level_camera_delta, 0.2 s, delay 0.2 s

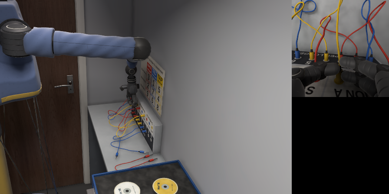R -34 980 1801, 8 100 -1, -32 4 95, 0, tips 0 -13 159, 15 7 159, -15 13 161. Base. Camera 1144, 3 45 89, 100 -6 0

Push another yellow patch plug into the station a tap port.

R504501501500501500500t500503498i500499500m500496498 B500500500
